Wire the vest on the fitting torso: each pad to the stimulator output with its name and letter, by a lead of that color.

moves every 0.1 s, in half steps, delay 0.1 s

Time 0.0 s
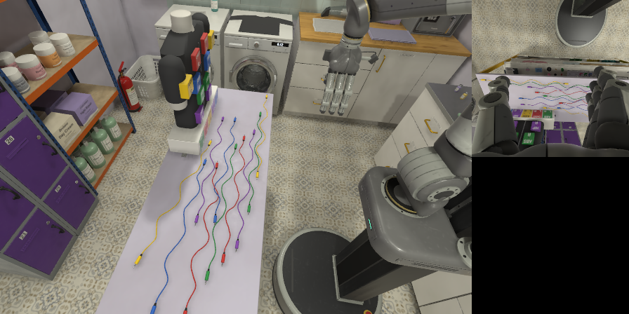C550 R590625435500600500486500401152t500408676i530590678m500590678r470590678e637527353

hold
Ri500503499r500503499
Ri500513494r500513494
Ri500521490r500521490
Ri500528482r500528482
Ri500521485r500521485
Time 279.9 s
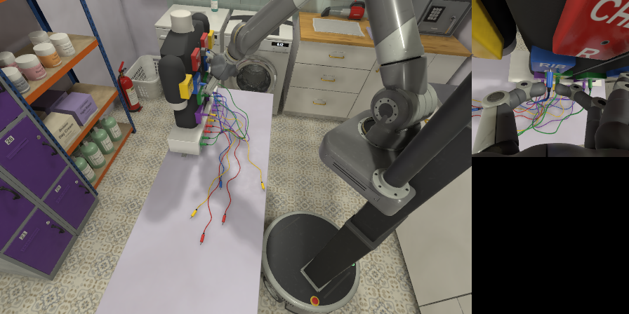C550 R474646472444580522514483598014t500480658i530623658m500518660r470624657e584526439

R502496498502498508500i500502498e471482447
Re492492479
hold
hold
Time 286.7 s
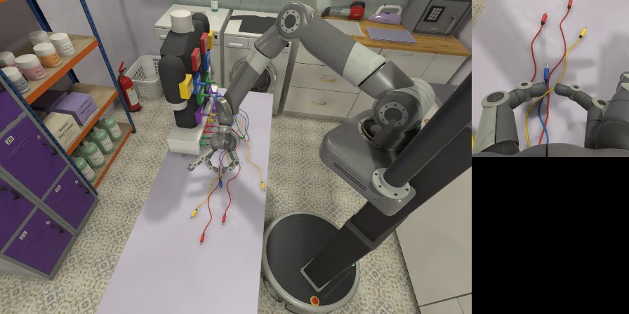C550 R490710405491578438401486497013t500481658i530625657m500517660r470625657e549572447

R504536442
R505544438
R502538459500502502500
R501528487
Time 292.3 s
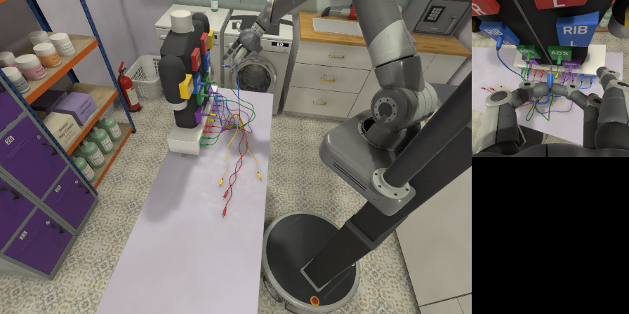C550 R496643511439576480502526596003t500485659i530594676m500511661r470594676e586538453

R443506540
R460508523502506500500
R482506512
R495500503
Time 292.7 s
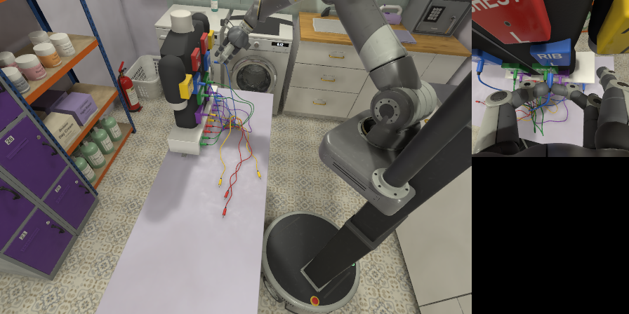C550 R484644519438577484509527596003t500485659i530594676m500511661r470594676e577548456

hold
hold
R500500500500500502500
hold
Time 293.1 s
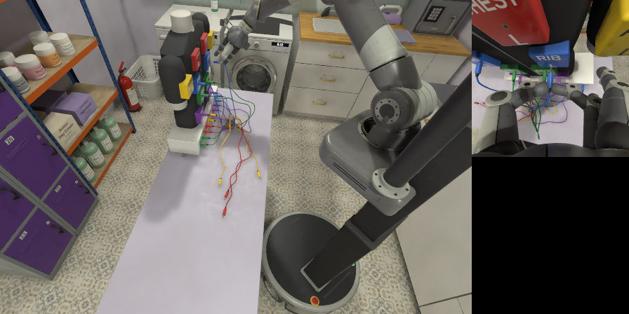C550 R484644520438577485509526596003t500485659i530594676m500511661r470594676e577548456

hold
R496498499500500498500
R492498500
R492500500502500498500
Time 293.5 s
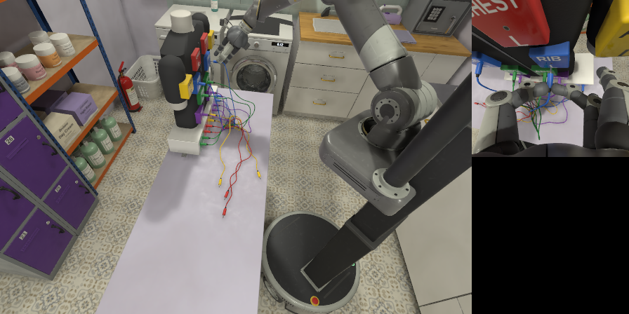C550 R483644519438577485509526596003t500485659i530594676m500511661r470594676e577548456

R496500501
R494498501t500517488i500498501m500473481r500498501
R492500500t500514491i500495502m500478486r500495502
R492502500t500510493i500495502m500483489
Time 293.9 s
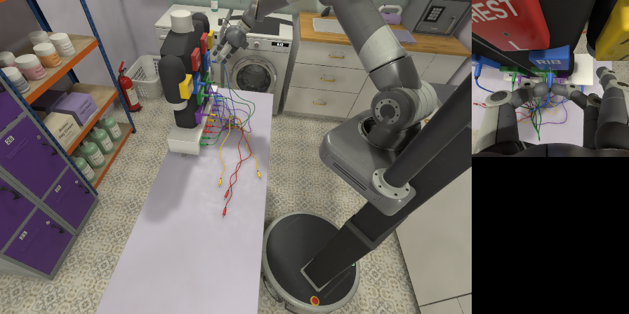C550 R482644520439578485509525596003t500485659i530594677m500511661r470594677e575548456

R494500501i500498501m500484490r500498501
R498498500i500502499r500502499
hold
R498498498
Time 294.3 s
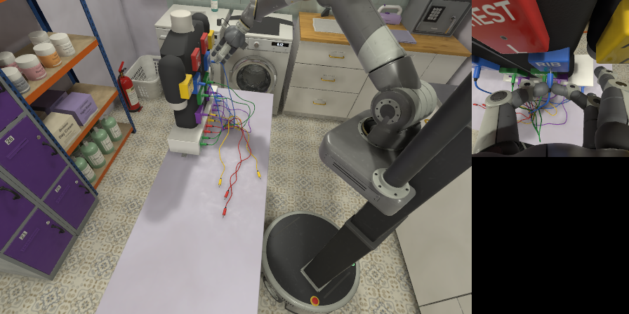C550 R481644520439578485509526596003t500485659i530591678m500511661r470591678e575549456

hold
Ri500502499r500502499
Rt500512492m500481488
Rt500514491m500478485
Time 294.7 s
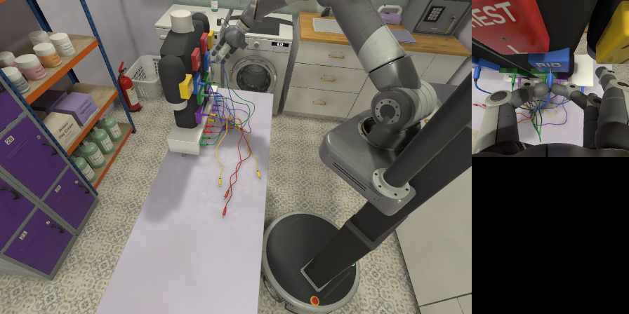C550 R481644520439578485509526596003t500485659i530593677m500511661r470593677e575549456

Rt500516490m500476483
Rt500517488m500473480
Rt500519486m500471478
Rt500520486m500470477
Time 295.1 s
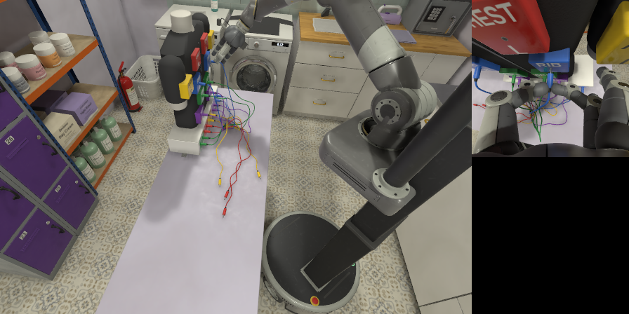C550 R481644520439578485509526596003t500485659i530594676m500511661r470594676e575549456

hold
R498498502
R498498502498500498500
hold
R498500502
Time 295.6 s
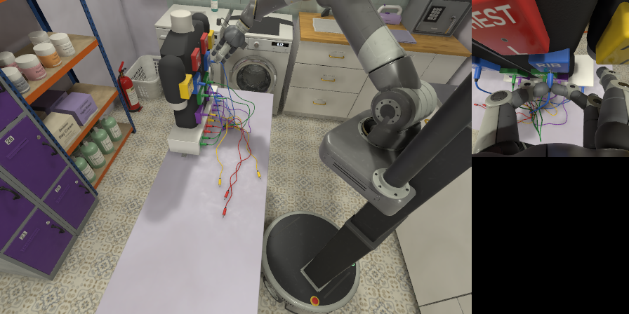C550 R481644520439578485509526596003t500485659i530594676m500511661r470594676e574550456

hold
R498500500
hold
hold
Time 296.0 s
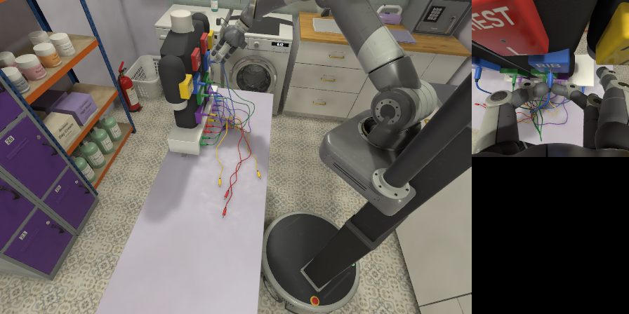C550 R481644520439578484509526596003t500485659i530594676m500511661r470594676e574550456

hold
R496500503
R495500503
R492500502
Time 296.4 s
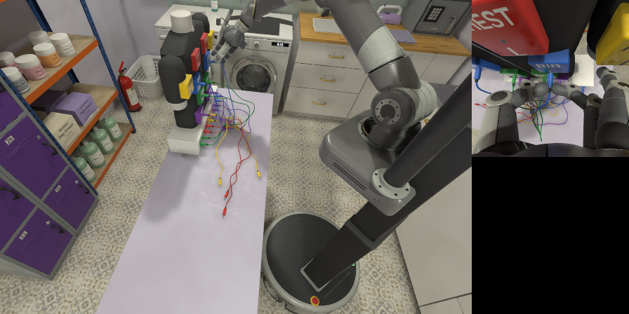C550 R481644520439578484509526596003t500485659i530594676m500511661r470594676e574550456

R494500501
R496500501
R495498503
hold
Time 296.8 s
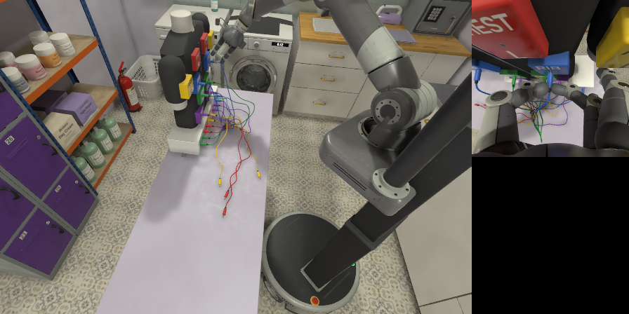C550 R480644520439578484509527596003t500485659i530594676m500511661r470594676e573551456

R494500501
R498502500
R500502500
R502500500
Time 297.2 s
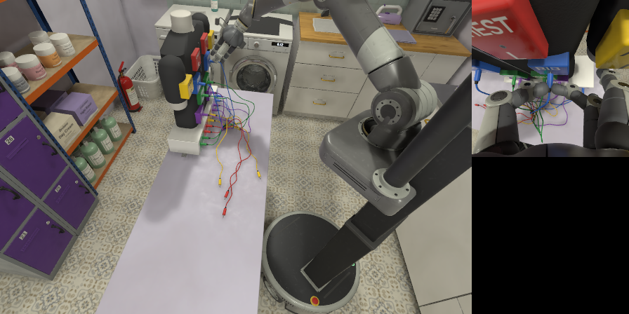C550 R479643520439578484509527596003t500485659i530594676m500511661r470594676e573551456

hold
Rt500519487m500471479
Rt500516489i500497501m500476483r500497502
Rt500512492i500494503m500481488r500494503
Rt500506496i500497501m500490494r500497501
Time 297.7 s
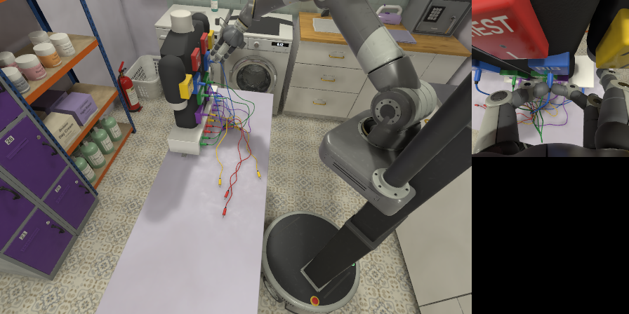C550 R479644520439578484509526596003t500485659i530594676m500511661r470594676e573551456

Rt500501500i500502499m500499500r500502499
Rt500498500m500501500
Rt500497500m500503500
R500500502t500495500m500505500
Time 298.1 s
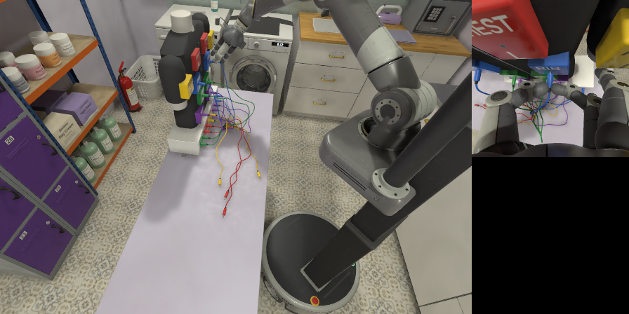C550 R480644520439578485509526596004t500484660i530592677m500511662r470593677e573551456

Rt500495499i500511495m500506499r500511495
Rt500498499i500520489r500519490
Ri500518490m500502499r500520489
Rt500501499i500516490r500516489
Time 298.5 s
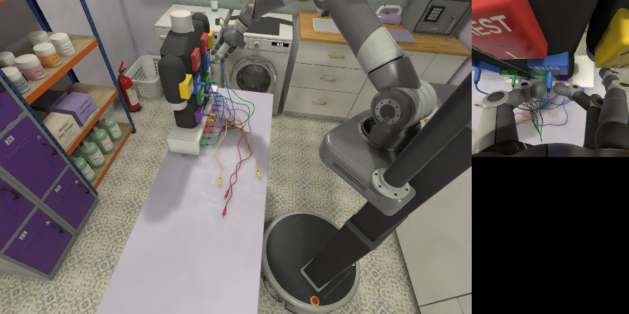C550 R480644520439578484509526596014t500480659i530602672m500517661r470602673e573551456

Ri500512492r500512491
R502504498500502502500i500510492r500505495
R504508497500504502500i500507494r500506495
R505512497501506504500r500506494
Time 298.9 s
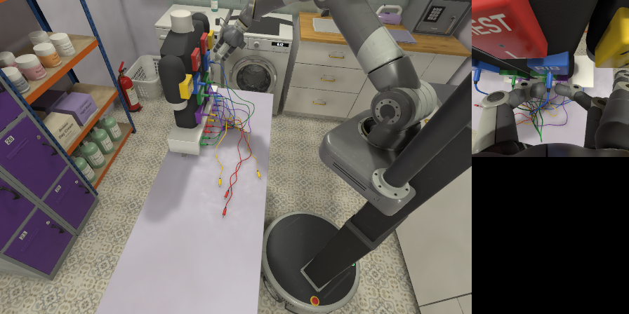C550 R480644520439578485510526596013t500481658i530620661m500517660r470618663e574551456

R503512495501506504500
R503510495500504502500i500502499
hold
hold
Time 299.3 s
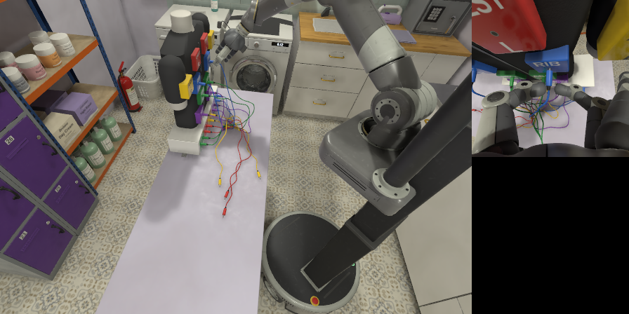C550 R480646519437576488513526596013t500481658i530624657m500517660r470624657e575549456

Rr500501500
hold
Rt500505500m500495500
hold
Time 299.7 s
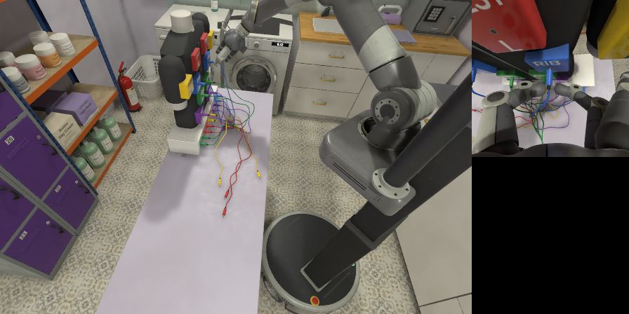C550 R481647519437576488513526596013t500481658i530625657m500517660r470626656e575549456

Rm500495500
Rt500499500m500494500
Rm500494500
Rt500500499m500499499
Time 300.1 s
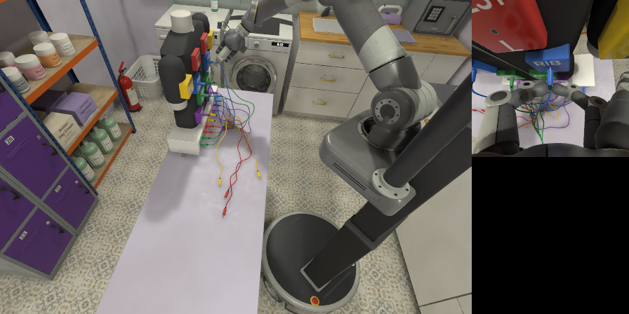C550 R481647519437576488513526596005t500484658i530625657m500513660r470625657e575549456

Rt500504498i500498502m500496497r500498501
Ri500497503m500497497r500497502
R498500500t500505498i500496503m500496498r500497503
R496498501i500497503m500494497
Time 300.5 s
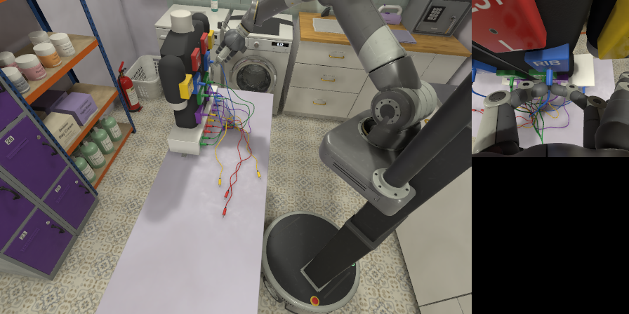C550 R481647519437576488513526596003t500483658i530624658m500510660r470621660e575549456

R492498502t500505498i500497502r500501499
R485498499i500495504m500493496
R479500498500500502500t500506497m500492495r500499501
R475500497i500494504m500491495
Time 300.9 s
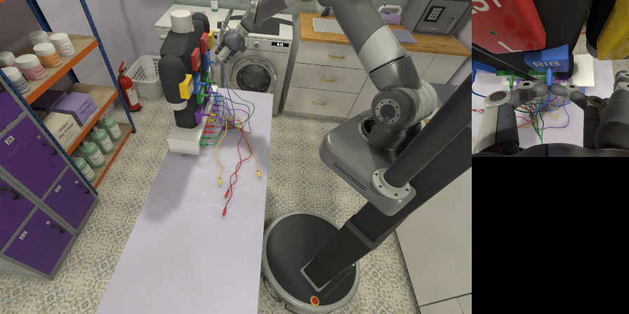C550 R480647520437577488513526596003t500484658i530619662m500510660r470617663e575549456

R471500496t500507497
R469500496i500497502m500490495
R474502495t500507497i500498501m500489495
Rt500508497i500498501m500488495
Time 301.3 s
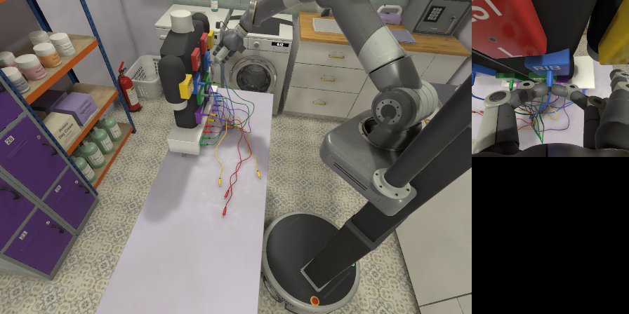C550 R479647520436576488513526596003t500484657i530613666m500511659r470617663e574550456

R483500497
R498498500i500499501m500487494r500499501
R504498501t500509496i500499501m500486493
R502500502
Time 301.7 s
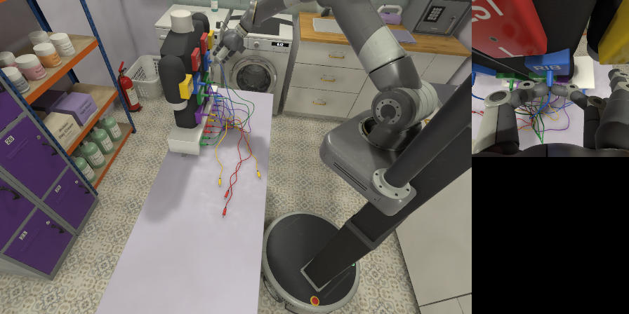C550 R479646519436576488513526596003t500485657i530611667m500511660r470618663e575550456

Rt500510495i500498502m500484491r500498501
R500500500
R500500502t500511494i500497502m500483490r500499501
Rt500510495i500499500m500485491r500501499
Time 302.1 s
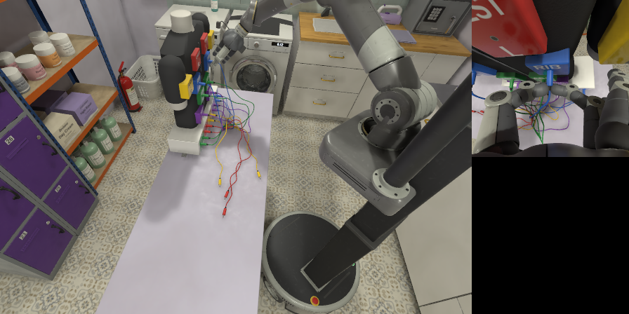C550 R479646519436576488513526596002t500485658i530610668m500510660r470615665e575549456

Rt500504497i500506495m500493495r500504497
Rt500498499i500514489m500503499r500508494
R500500500t500496500i500516488m500507500r500509493
Rt500496500m500508500
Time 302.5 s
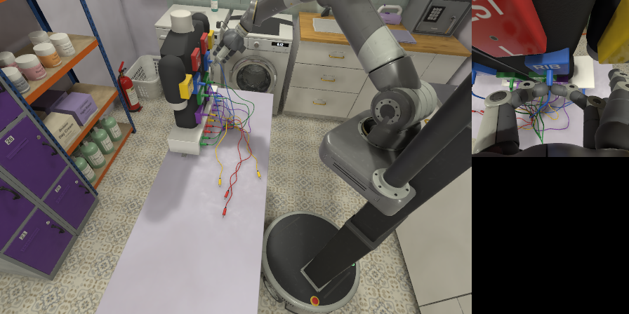C550 R479646520436576488513526596003t500484658i530614665m500510660r470619662e575550456

Ri500505496
Ri500501499m500502500
hold
R508494498
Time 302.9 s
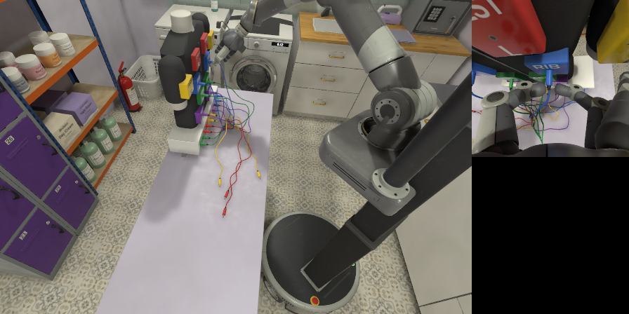C550 R479646520436576488513526596014t500481658i530624657m500518660r470624657e575550456

R520484498500498500500
R542472495502492502500
R565464490503482504500
R584462481503474505500
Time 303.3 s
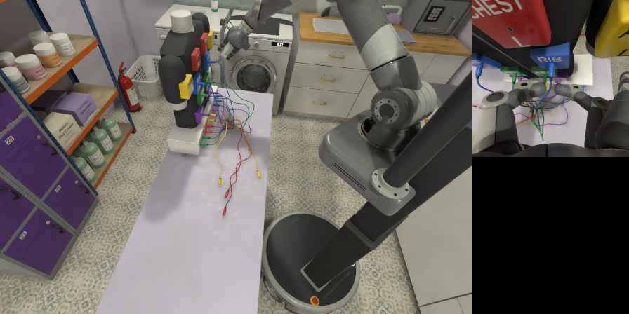C550 R486642519436576486509525596013t500480658i530624657m500517660r470625657e578546456

R597464467505468505500
R600470453505466505500
R598480439503464505500
R591496428503462505500
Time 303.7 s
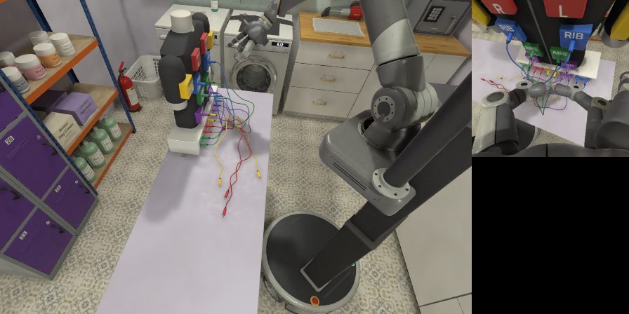C550 R506635510437574475485520597013t500480658i530624657m500517660r470625657e592536454

R584508421503462505500
R574520413505462505500
R562532407505460505500
R552542405503460505500
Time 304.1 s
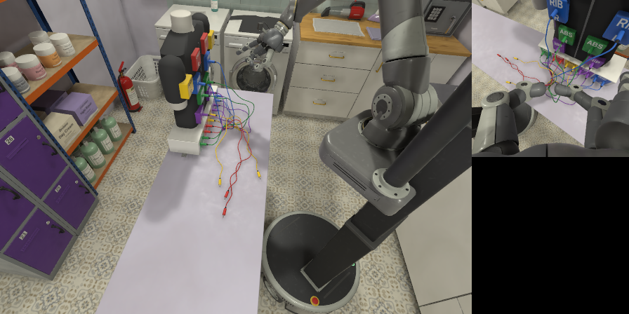C550 R524637492442572462459514590013t500480658i530624657m500517660r470625657e602529450

R544550405503460505500e506498499
R535556403506458507500
R525562403506458507500
R517568405505458505500
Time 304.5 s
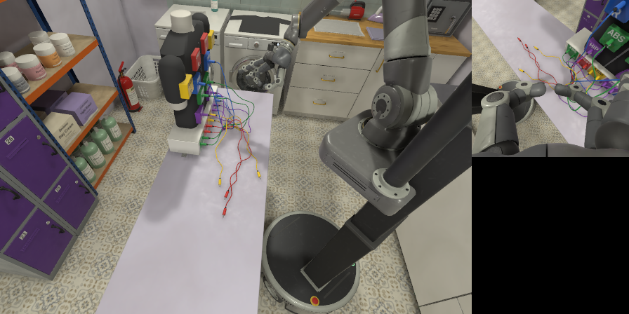C550 R532647474450571451436508576013t500480658i530624657m500517660r470625657e605528449

R512572410507456505500
R506576413508456507500
R501578414508458507500
R497580417508458507500
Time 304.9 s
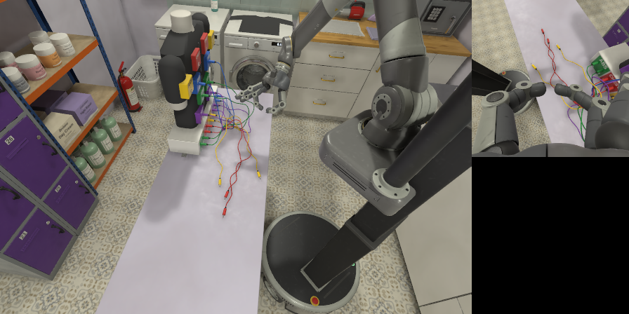C550 R535665451466572439413500548013t500480658i530624657m500517660r470625657e602533454

R494584420508456509500
R490588422508454509500
R487590429509454506500
R483592436510456508500
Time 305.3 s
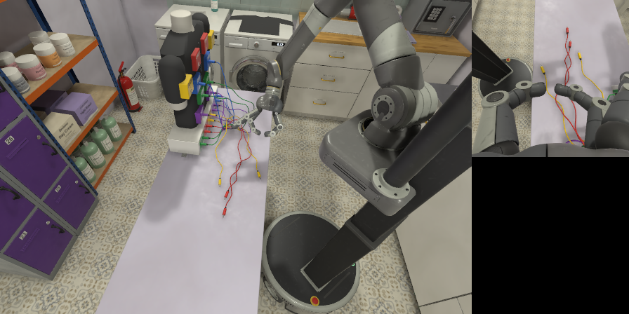C550 R534684433483574435402492516013t500480658i530624657m500517660r470625657e592545461

R482594442510456508500
R486590454508460507500
R490580469508472507500
R494556483505484505500
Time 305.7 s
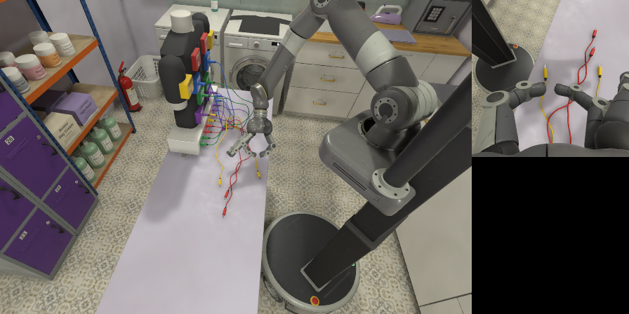C550 R531705422500577436402486484013t500480658i530624657m500517660r470625657e576561463

R499522494
hold
R500498500502500500500
hold
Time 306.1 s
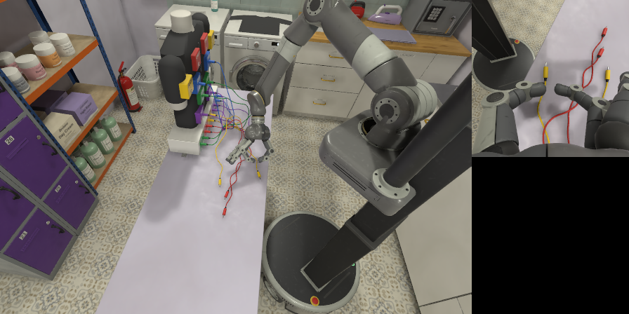C550 R531710420502578437403485479013t500480658i530624657m500517660r470625657e571566463

hold
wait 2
R500498500
hold
hold
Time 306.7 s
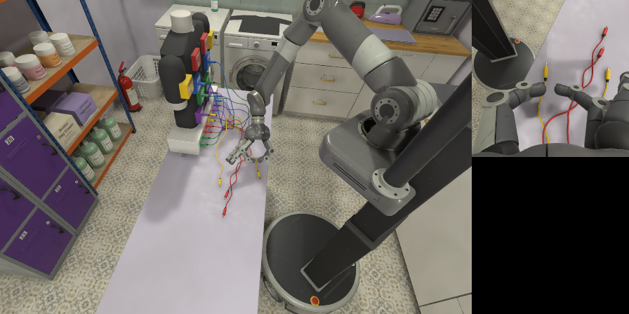C550 R531709420502578438403485479013t500480658i530624657m500517660r470625657e571566463

hold
R506522480
R511542463
R511544465
R506534478
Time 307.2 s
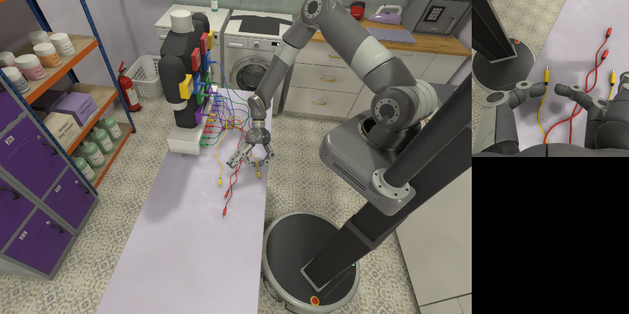C550 R532714416502578437403485479013t500480658i530624657m500517660r470625657e570569463

R504526489
R501518496
R500510500
R500502502
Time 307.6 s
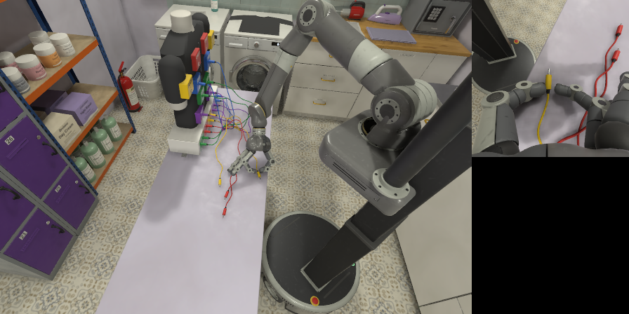C550 R533720413502578437403486479013t500480658i530624657m500517660r470625657e568575464

Rt500500501
hold
Rt500504500m500496500
Rt500505500m500495500
hold
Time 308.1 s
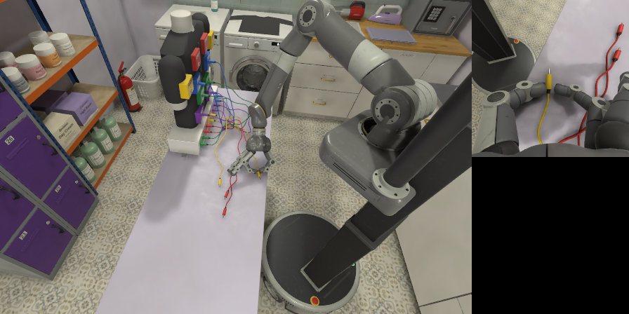C550 R533720413502578438403486479010t500482658i530624657m500516660r470625657e568575464

Rt500504500m500495500
Rt500503500m500495500
Rt500502498i500499501m500494497r500499501
Rt500508494i500495505m500484489r500495504
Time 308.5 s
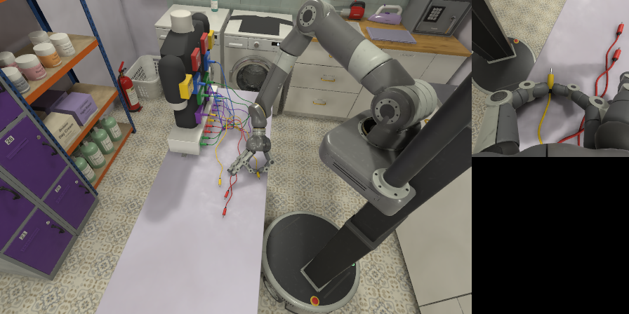C550 R533720413502578438403485479004t500485658i530624657m500513661r470625657e568575464

Rt500515489i500493506m500474481r500493506
Rt500513491i500493506m500478484r500493506
Rt500510494i500492506m500483489r500492506
R500498500t500507496i500492506m500487492r500492506
